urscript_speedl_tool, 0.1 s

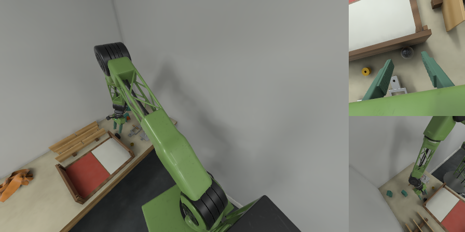R -490 799 667, -27 90 -34, -78 0 62, 65. Camera 882, 0 69 73, 100 0 0

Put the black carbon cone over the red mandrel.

speedl(in_tool([-0.015, -0.004, 0.114, 0.00, 0.00, 0.00]), a=5)
rq_move(95)
